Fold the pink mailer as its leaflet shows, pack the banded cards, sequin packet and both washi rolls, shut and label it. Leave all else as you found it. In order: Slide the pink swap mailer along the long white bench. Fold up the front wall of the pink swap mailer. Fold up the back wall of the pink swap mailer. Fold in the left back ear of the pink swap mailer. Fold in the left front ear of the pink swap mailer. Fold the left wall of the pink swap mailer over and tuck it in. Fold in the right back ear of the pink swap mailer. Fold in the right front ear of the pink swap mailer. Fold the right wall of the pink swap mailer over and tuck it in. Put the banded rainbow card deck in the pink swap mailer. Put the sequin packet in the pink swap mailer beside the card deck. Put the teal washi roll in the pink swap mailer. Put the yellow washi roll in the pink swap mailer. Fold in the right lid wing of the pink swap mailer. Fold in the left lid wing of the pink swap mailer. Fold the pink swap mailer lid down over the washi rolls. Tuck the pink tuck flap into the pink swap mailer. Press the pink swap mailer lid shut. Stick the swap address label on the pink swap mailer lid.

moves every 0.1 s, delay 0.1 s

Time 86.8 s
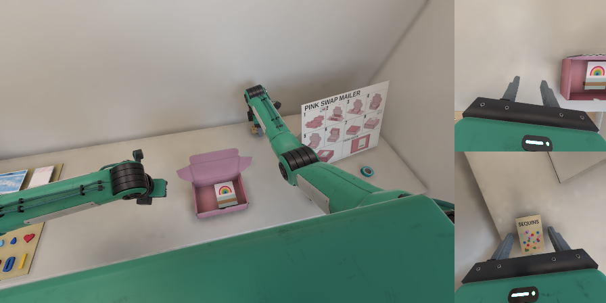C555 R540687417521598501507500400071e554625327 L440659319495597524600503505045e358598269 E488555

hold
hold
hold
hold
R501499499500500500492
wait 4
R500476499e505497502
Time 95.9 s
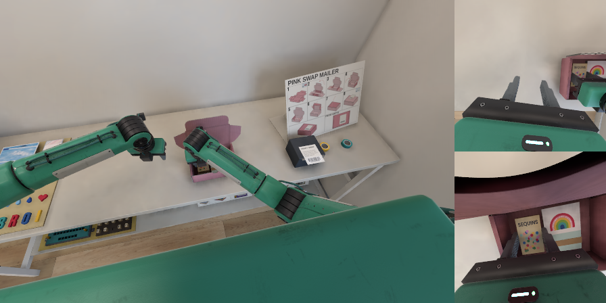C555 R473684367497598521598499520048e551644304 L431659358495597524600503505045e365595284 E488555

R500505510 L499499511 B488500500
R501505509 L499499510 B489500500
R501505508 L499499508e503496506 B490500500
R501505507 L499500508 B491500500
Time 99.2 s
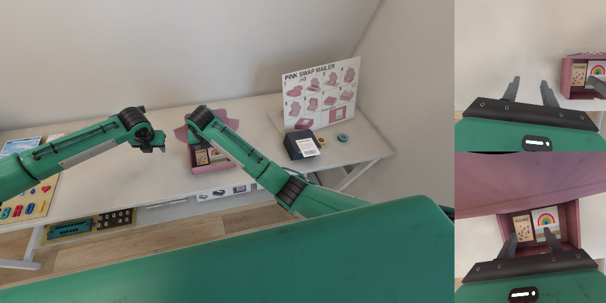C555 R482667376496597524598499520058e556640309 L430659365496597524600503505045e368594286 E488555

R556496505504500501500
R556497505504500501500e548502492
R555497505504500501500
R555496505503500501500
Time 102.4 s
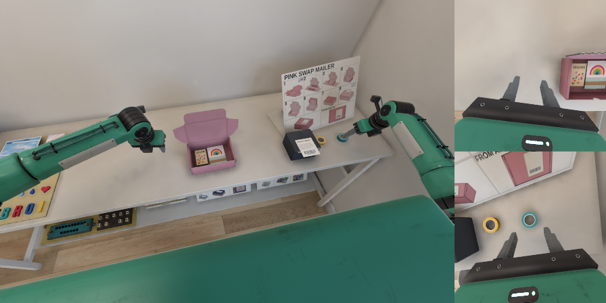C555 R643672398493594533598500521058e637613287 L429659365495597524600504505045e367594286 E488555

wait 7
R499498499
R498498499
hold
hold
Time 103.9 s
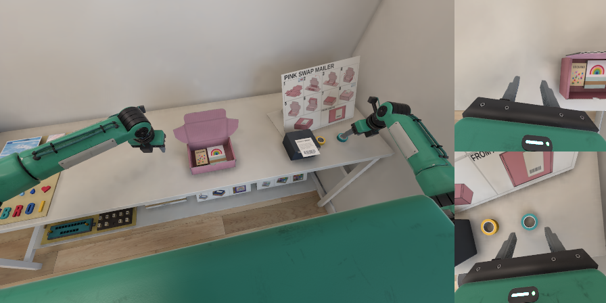C555 R642678402493594533598500521071e632615292 L429659365495597524600504505045e367594287 E488555

R496524512
R498514505
R499507501
hold
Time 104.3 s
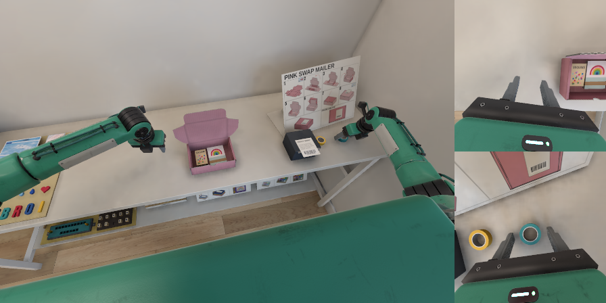C555 R641686405493594533598500521071e627618296 L429659365495597524600504505045e367594286 E488555

R498500500
R499499500
hold
hold
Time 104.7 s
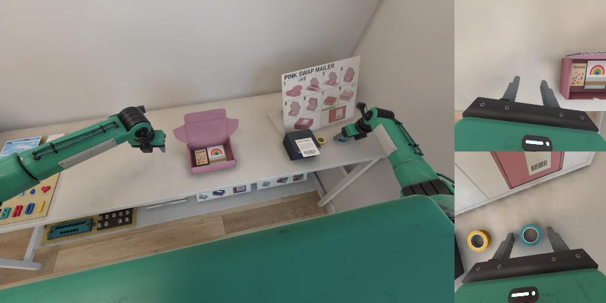C555 R641687405493594533598500521071e627618297 L429659365495597524600504505045e367594286 E488555

hold
hold
R499498499500500500466
hold
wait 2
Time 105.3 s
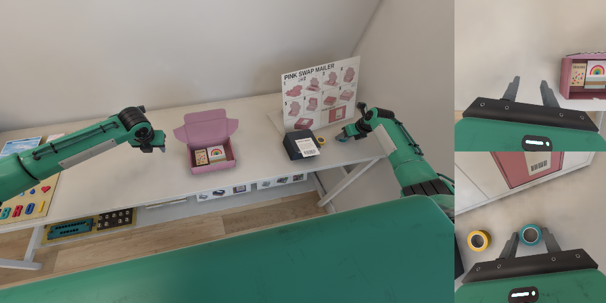C555 R641687405493594533598500521045e627618297 L429659365495597524600504505045e367594286 E488555

hold
hold
R499498499500500500490
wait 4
R500475499
R499452498
R494444497
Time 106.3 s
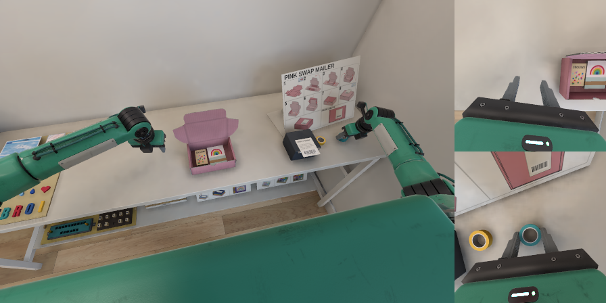C555 R641680406493594533598500521044e630615295 L429659365495597524600504505045e367594286 E488555

R485449495
R468466493
R454484489
R445495488
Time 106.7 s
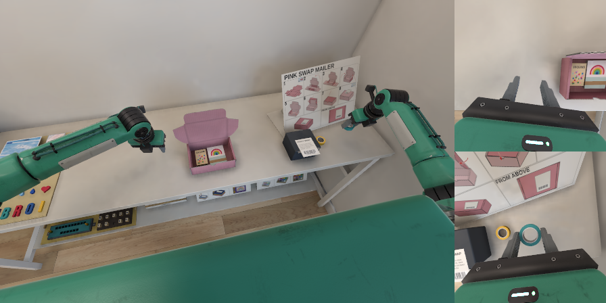C555 R631663404493594533598500521044e634613291 L429659365495597524600504505045e367594287 E488555

R444499488
R445500487
R445500487
R444499487
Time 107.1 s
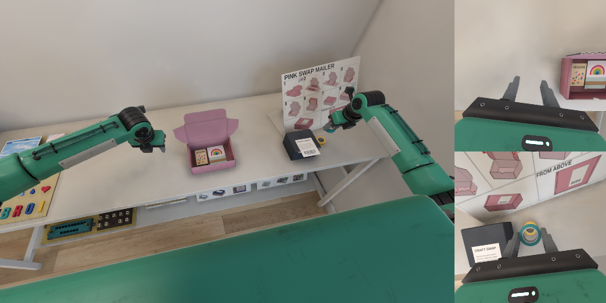C555 R608663398493594533598500521044e631618289 L429659365495597524600504505045e367594287 E488555

R444500487
R445499488
R445499488
R444500487
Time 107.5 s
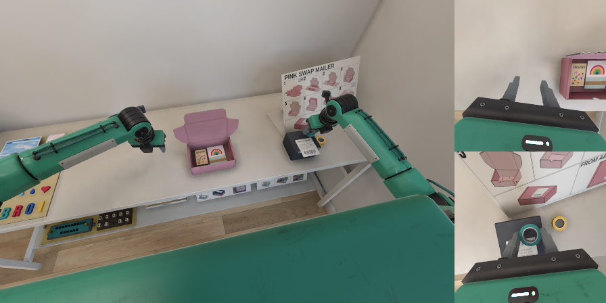C555 R585663393493594533598500521044e624625291 L429659365495597524600504505045e367594287 E488555

R444500487
R445499488
R446499488
R445500488
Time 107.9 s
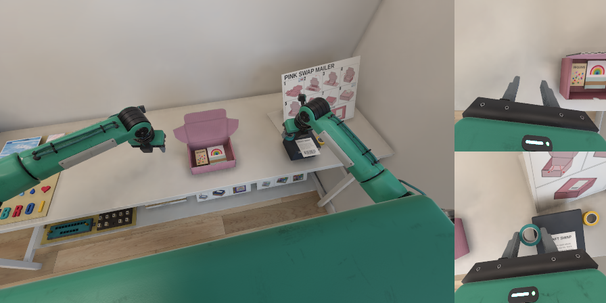C555 R561663388493594533598500520044e614632294 L429659365495597524600504505045e367594287 E488555

R445500488
R445500487
R445499488
R446500490
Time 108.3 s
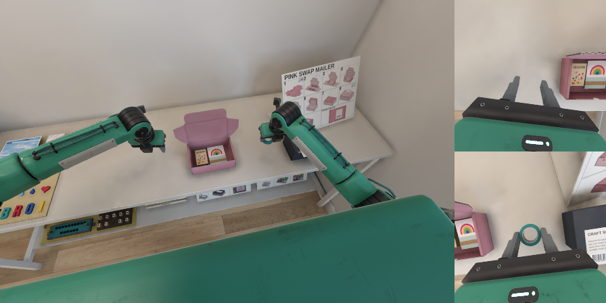C555 R537664383493594533598500521044e599638299 L429659365495597524600504505045e367594287 E488555

R445501493
R445503497
R445503501
R446503503
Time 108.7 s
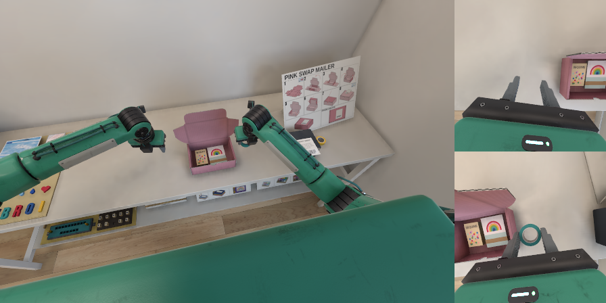C555 R513665381493594533598500520044e581641304 L429659365495597524600504505045e367594287 E488555

R447504504501500500500
R452507504
R462511503
R477523503
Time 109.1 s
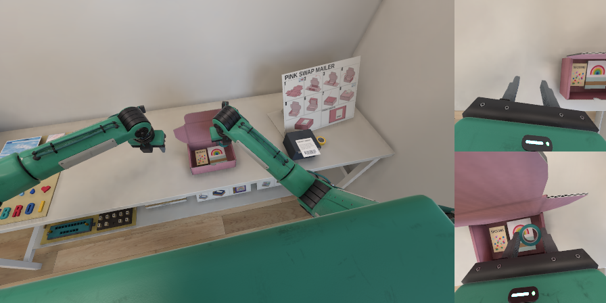C555 R492668383493594533598500520044e565641308 L430659365495597524600503505045e368594286 E488555

R491533503
R499533501
R501525500
R501513499
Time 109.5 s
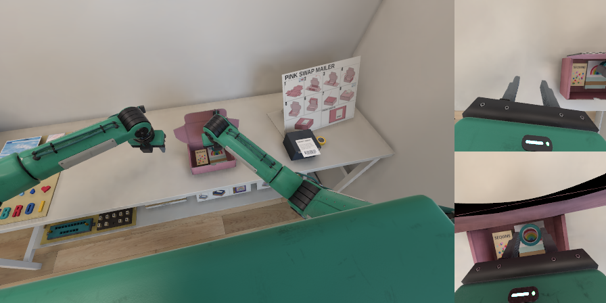C555 R487681384493594533598500520044e562642306 L430659365495597524600503505045e367594286 E488555

R502504499
hold
hold
hold
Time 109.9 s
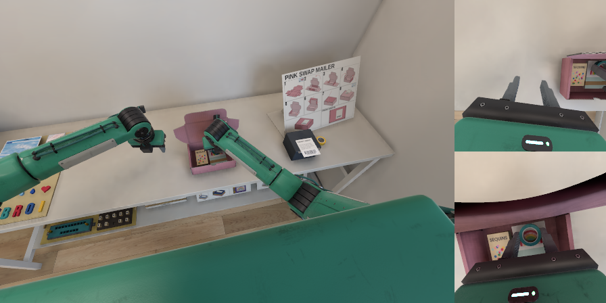C555 R488683385493594534598500520044e562643306 L430659365495597524600503505045e368594286 E488555

hold
hold
R501499500
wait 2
R501499499
hold
R501499499500500500510
hold
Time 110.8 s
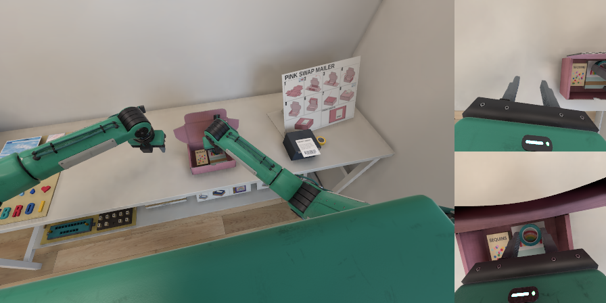C555 R488683385493594534598500520054e562642306 L430659365495597524600503505045e368594286 E488555

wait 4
R501498499
R501496499
R501484499
R501465499
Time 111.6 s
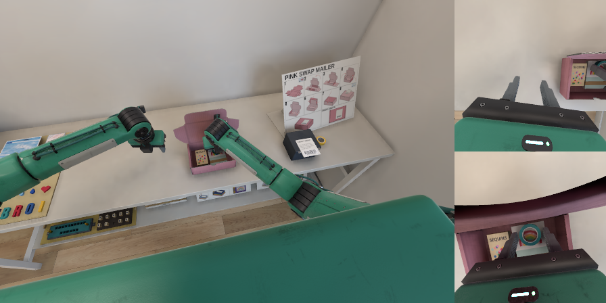C555 R488682385493594533598500520054e562642306 L430659365495597524600503505045e368594286 E488555

R506459498e505492512
R515468496
R529482493
R542491489
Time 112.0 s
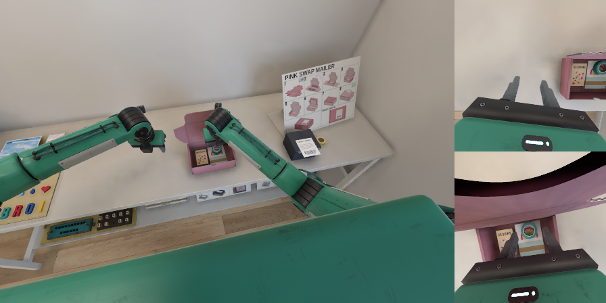C555 R492668384493594534598500521054e568641308 L430659365495597524600503505045e368594286 E488555

R551494487
R552495486
R552495487500499500500
R552496490
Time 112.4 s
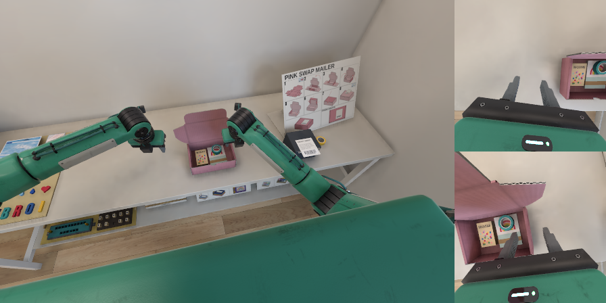C555 R513665378492594534598500521054e586642301 L429659365495597524600503505045e367594287 E488555

R553497495499497500500
R553498500499495500500
R553498504500494500500
R553498506500492500500
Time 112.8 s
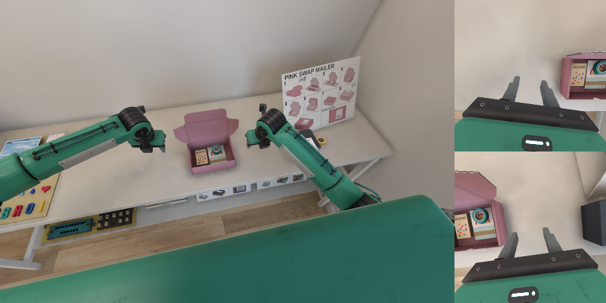C555 R535664377491594533597500526054e605637294 L429659365495597524600503505045e367594287 E488555

R553499508500492500500
R553499509500492500500
R551499508500492500500
R551498508500492500500
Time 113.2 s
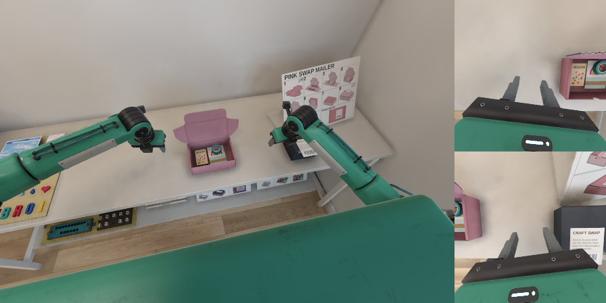C555 R560664382486594531592501539054e621629289 L429659365495597524600503505045e367594287 E488555

R552498508500492500500
R552499508500492500500
R551499508500492500500
R552499508500492500500
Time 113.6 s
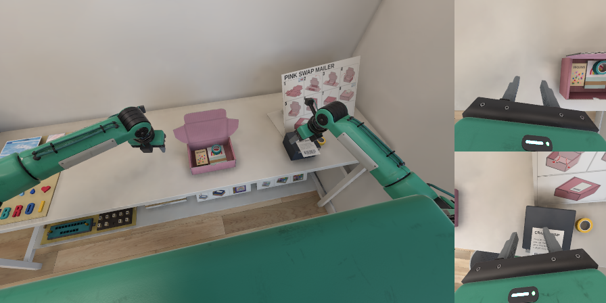C555 R580664385483594530587501549054e633619286 L429659365495597524600504505045e367594287 E488555

R552498508500492500500
R552498508500492500500
R552499508500492500500
R551499508501492499500
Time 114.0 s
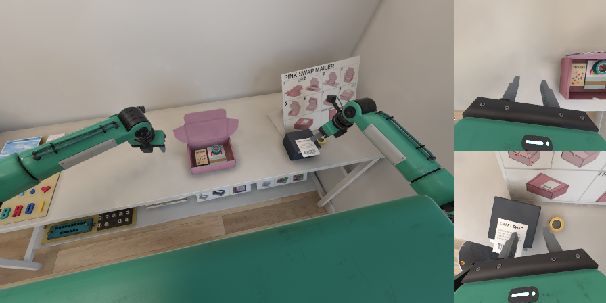C555 R602664389479594527580501559054e639611284 L429659365495597524600504505045e367594287 E488555

R540506508501493499500
R522516508500496500500
R507520507500498500500
R501514504
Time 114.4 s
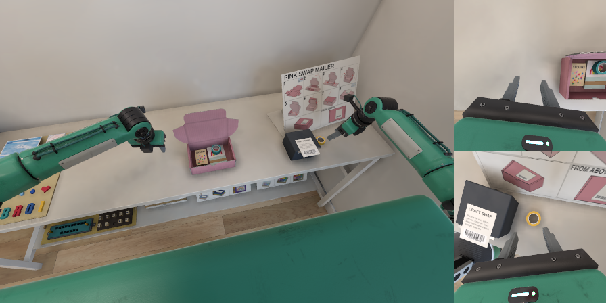C555 R616668394476594525575501566054e638611287 L429659365495597524600504505045e367594287 E488555

R500506501
hold
hold
R499499499
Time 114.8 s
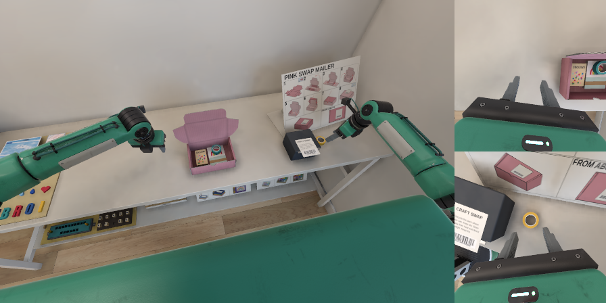C555 R617672394477594526575500567054e637612287 L429659365495597524600504505045e367594287 E488555

hold
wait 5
R499498498
R498498498
hold
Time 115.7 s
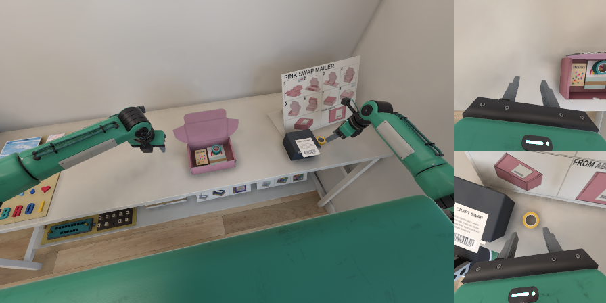C555 R617672394477594526575500566054e637612287 L429659365495597524600504505045e367594287 E488555

hold
hold
R494516507500499500517
R489531515
R488533514
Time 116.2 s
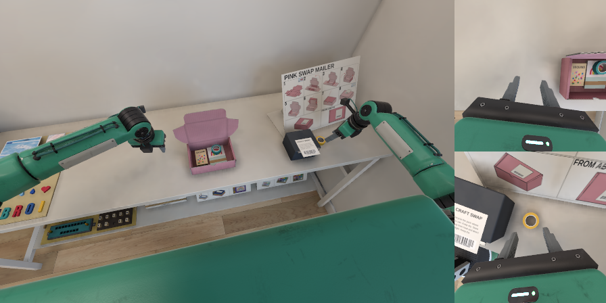C555 R615676397476594525574501567069e632616291 L429659365495597524600504505045e367594287 E488555

R492524508
R496515503
R498508500
R499503499
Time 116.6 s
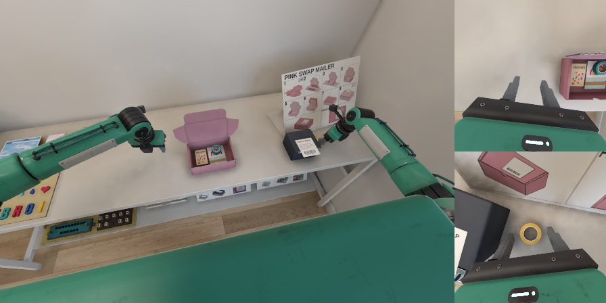C555 R612686400476594525574501567071e628619294 L429659365495597524600504505045e367594286 E488555

hold
hold
hold
hold
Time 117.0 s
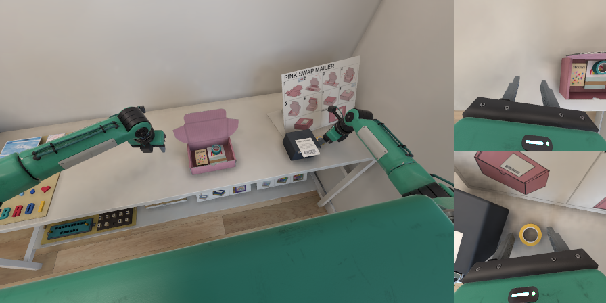C555 R612687400477594525574500567071e628619294 L429659365495597524600504505045e367594286 E488555

hold
hold
R499498499500500500466
hold
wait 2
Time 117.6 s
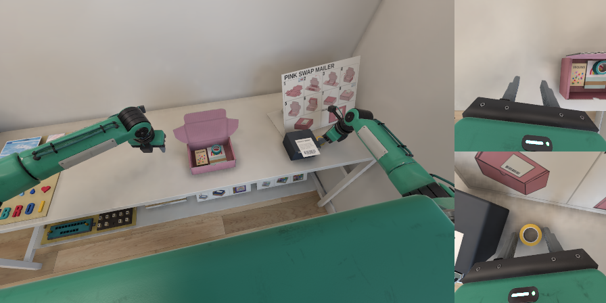C555 R612687400477594525574501567044e628619294 L429659365495597524600504505045e367594286 E488555

hold
hold
hold
R500499499500500500490
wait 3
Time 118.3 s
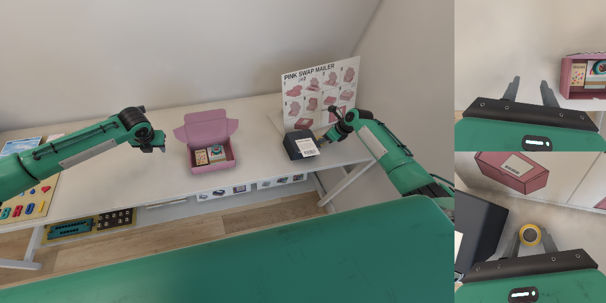C555 R612687400477594525574501567044e628619294 L429659365495597524600504505045e367594287 E488555

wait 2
R499476499
R498453499
R495444497500501499500
R487450495500502500500
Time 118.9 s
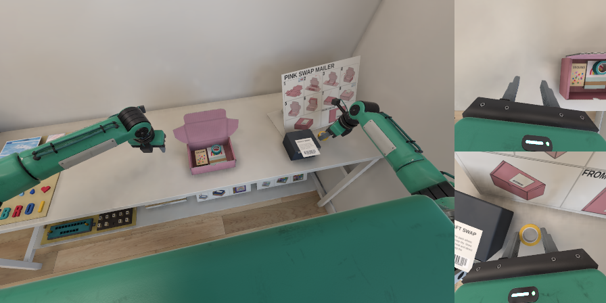C555 R611672400477594525575500566044e633614293 L429659365495597524600504505045e367594286 E488555

R472466491500505500500
R457483487500507500500
R449495485500508500500
R447499485500509501500
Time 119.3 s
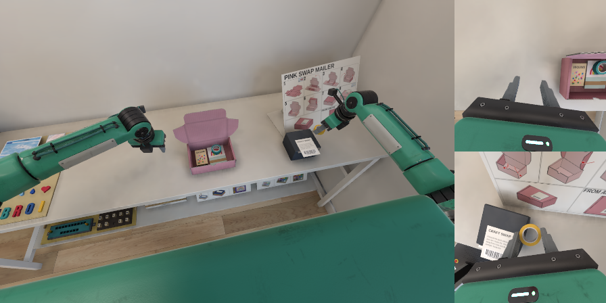C555 R596663396480594528581500559044e634615291 L429659365495597524600504505045e367594287 E488555

R447500484500509501500
R447500484500509500500
R448500485500508500500
R448499485500508500500
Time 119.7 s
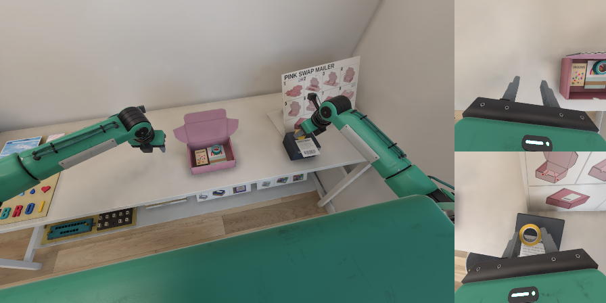C555 R573663389483594530588500548044e627622291 L429659365495597524600504505045e367594287 E488555

R448499484500509500500
R447500484500509500500
R448500484500508500500
R449500485500508500500
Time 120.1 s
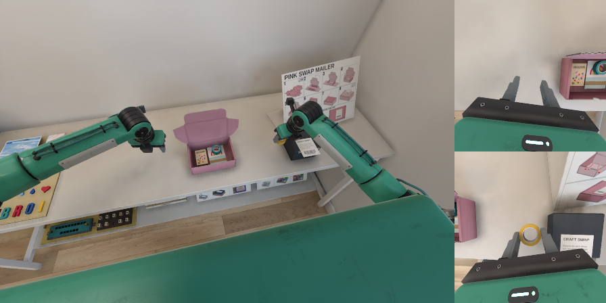C555 R551663383488594532593500536044e615631294 L429659365495597524600504505045e367594287 E488555

R449500485500509500500
R449500484500508500500
R448500485500507500500
R447501487500506500500
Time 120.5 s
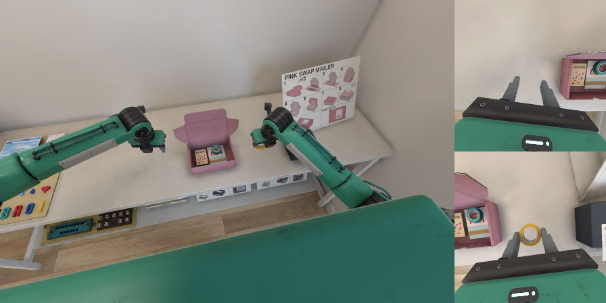C555 R529664376491594533597501524044e599639297 L429659365495597524600504505045e367594287 E488555

R447503489
R447503491501501500500
R447504491
R449504492
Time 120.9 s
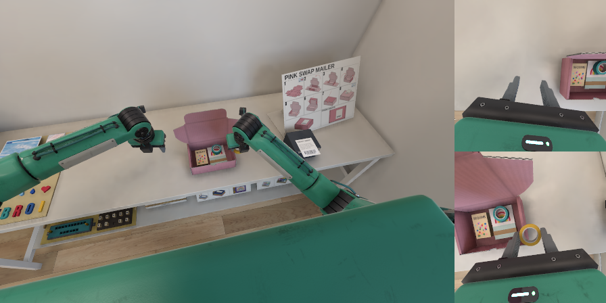C555 R506666373493594534598500521044e581643301 L429659365495597524600504505045e367594287 E488555

R456507493
R465513495
R479524498
R493532501
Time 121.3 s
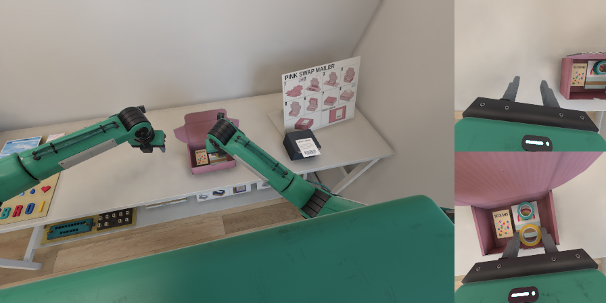C555 R491672371493594534598500521044e569645301 L430659365495597524600503505045e368594287 E488555

R500530501
R501521500
R501512499
R501506499
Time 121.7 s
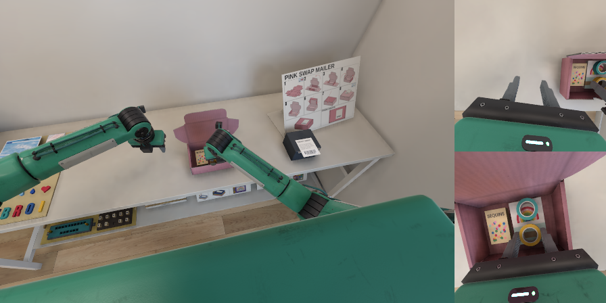C555 R490682371492594534598500521044e569646299 L430659365495597524600503505045e367594287 E488555

hold
hold
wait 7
R502500500
hold
